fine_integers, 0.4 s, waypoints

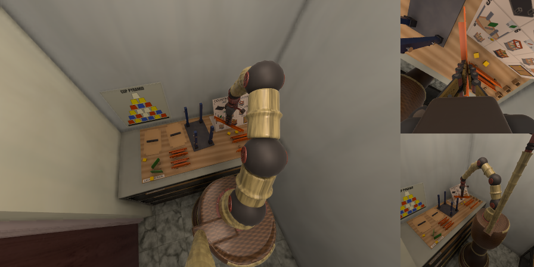R 590 -208 220, -7 -1 -100, 64 -77 -4, 2. Base. Camera 46 170 1054, 51 -14 -85, -26 -96 0
58976,-20789,22027,-29387,-10630,1072,195,0,0,0

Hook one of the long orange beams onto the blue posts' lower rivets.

65989,-12260,23482,-31044,-3782,1568,19,10,2,0
